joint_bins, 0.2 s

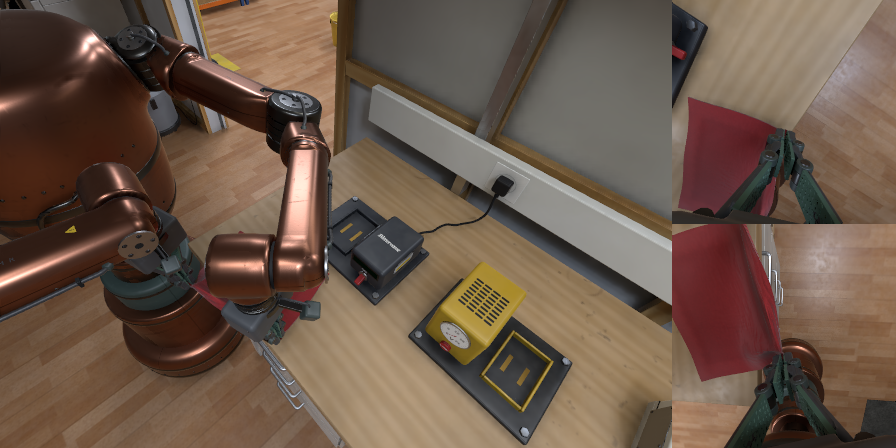R joints 92 34 -75 101 -87 85 -113, 434 47 944, -2 5 -100, 30 -95 -6, 3. L joints 81 39 -58 67 -101 100 60, 651 116 944, -2 5 -100, 30 -95 -5, 3. Torso joints 366. Camera 878 34 1557, -43 44 -78, 69 73 3

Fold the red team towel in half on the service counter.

143 109 128 117 133 139 138 0 120 149 138 149 138 127 129 0 128
